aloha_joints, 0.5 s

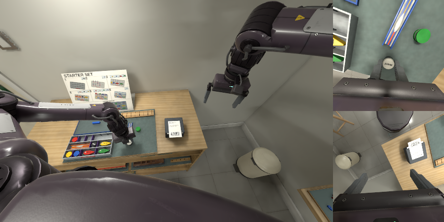R joints 128 27 -119 97 -76 31 156, 496 -127 1187, 0 0 -100, 0 100 0, 110. L joints 79 70 -117 115 -56 -18 -15, 339 307 882, 0 0 -100, 57 -82 0, 30. Torso joints 850. Base. Camera 128 19 1553, 59 14 -80, 23 -97 0
[1.386, 1.216, -2.049, 1.999, -0.983, -0.317, -0.261, 0.27, 2.228, 0.464, -2.075, 1.700, -1.319, 0.549, 2.728, 1.00, 0.850, 0.000, 0.000, 0.000]

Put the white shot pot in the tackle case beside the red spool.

[1.460, 1.322, -2.001, 2.080, -1.099, -0.279, -0.269, 0.25, 2.228, 0.464, -2.074, 1.701, -1.319, 0.549, 2.729, 1.00, 0.850, 0.000, 0.000, 0.000]
